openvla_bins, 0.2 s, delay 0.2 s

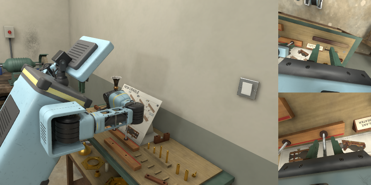R -156 213 1399, 10 90 42, -59 -29 75, 39. L -387 -13 1432, -6 95 29, -62 -27 74, 32. Base. Camera 1487, 7 -95 -30

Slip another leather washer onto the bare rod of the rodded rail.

129 113 123 128 128 128 84 128 128 128 128 128 128 74 128 128 128
